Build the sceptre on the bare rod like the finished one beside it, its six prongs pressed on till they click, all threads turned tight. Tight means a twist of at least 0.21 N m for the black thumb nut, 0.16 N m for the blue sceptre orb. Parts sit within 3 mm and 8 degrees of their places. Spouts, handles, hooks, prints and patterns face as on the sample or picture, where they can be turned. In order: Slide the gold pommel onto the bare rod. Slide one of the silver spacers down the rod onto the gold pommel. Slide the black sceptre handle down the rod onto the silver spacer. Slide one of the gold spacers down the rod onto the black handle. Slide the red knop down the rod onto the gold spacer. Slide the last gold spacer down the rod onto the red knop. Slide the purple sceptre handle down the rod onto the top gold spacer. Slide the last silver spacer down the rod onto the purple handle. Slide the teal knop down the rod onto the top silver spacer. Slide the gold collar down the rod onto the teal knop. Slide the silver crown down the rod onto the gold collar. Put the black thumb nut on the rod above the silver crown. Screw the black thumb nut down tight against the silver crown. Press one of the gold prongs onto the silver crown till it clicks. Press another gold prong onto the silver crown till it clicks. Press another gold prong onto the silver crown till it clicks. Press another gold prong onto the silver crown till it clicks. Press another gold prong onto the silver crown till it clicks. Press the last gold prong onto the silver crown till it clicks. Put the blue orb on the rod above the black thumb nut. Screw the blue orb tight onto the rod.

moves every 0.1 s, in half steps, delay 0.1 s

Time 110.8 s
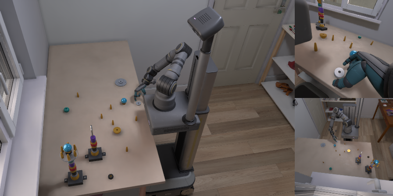C545 R503856602512587451403500476034t512507604i512571606m505536562e568757614

hold
hold
R496498498
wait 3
R488514493
R479528489
R477540488
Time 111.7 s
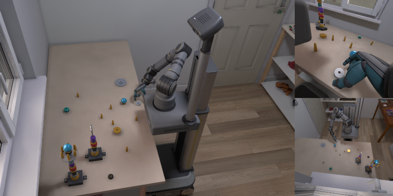C545 R502857601512587451403500476034t512507604i512571606m505536562e567758615

R484542491t500504500i500499500
R492532494t500506500i500496500
R496520498t500506500
Rt500505500i500496500
Rt500504500i500495500
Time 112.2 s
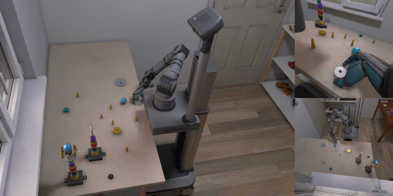C545 R500863600512586451403500476027t513512604i512568606m505536562e565763618

hold
Rt500504500i501494500
Rt500504500i501494500
Ri500494500
Rt500504500i500493500
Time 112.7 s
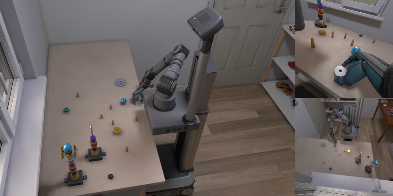C545 R500863600512587451403500476021t513516605i513563606m505536562e565763618

Rt499500500i500498500
R497486497t500505499i501493498
R494458493t500510498i501489497m500500497
R480432476498496499500t501511498i501489497
R460414451496490498500t500507499i500494499
R440414425493486497500t500508499i500493499m500500497
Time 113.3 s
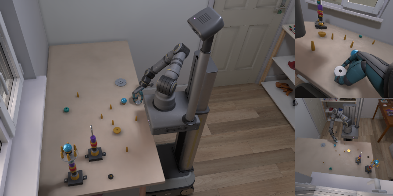C545 R498857599512587451403500475018t513517605i513559605m505536559e564757615

R426418408491482496500t501510498i501492498
R420426400491482496500t501511498i501490498m500500497
R418430396490482498500t501512497i501489497m500500497
R419432393492482499500i501488497
R422432392494484500500m500500498
